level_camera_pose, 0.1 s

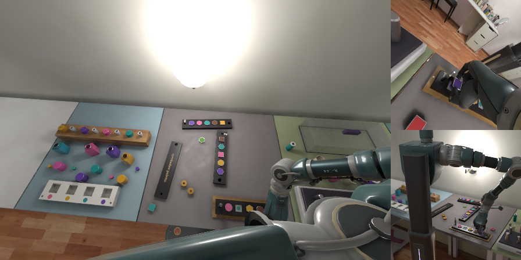R 304 724 57, 0 100 -1, -9 -1 -100, 12, tips 18 29 106, 18 66 107, 6 45 63, -10 42 56, -22 41 51. Base. Camera 753, 0 85 52, 100 0 0
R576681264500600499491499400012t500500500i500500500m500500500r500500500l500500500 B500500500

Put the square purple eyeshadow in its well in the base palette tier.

R576681265500600499491499400000t500505498i501495498l501500500
